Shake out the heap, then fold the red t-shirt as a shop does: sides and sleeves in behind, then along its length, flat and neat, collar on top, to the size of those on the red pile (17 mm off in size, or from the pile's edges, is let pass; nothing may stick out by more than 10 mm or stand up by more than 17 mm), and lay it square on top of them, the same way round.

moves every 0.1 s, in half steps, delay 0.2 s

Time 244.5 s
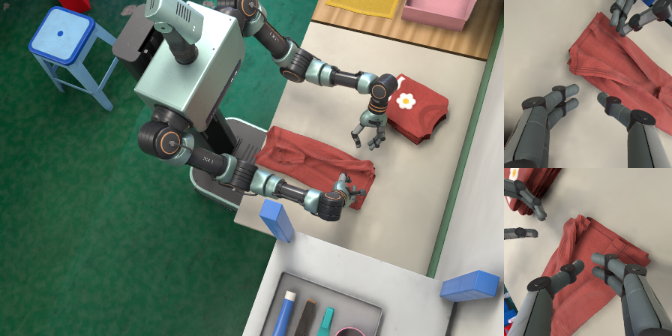C571 R518908356529582550519546413010t500486645i512513646m488513647e429872359 L534907392477584450404471496027t500523646i512479647m488479647e477874456

R491504503510518512500t500501501i500499501m500499500 L510502485509472518500t500501500m500499500
R491504503510518514500t500503499i500498500m500497499 L508502487509472518500
R489504502510520514500t500500501i500499500m500499500 L508502487509472518500
R489504502508520513500 L506502487509472518500
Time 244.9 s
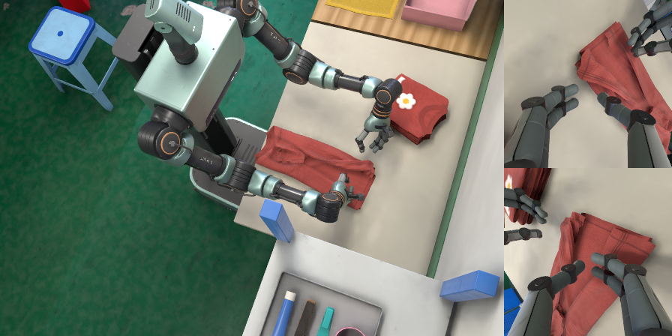C571 R516909357529581551503553415008t500487645i512512646m488512647e427873359 L536909389476584451412459474027t500523646i512478647m488479647e480872453

R489504502508518511500t500499500 L507500485510472516500i500499500
R489504502508518511500 L507502485510472516500
R489504502510518514500 L506502487510472516500
R489502502510518514500 L506502487511474518500
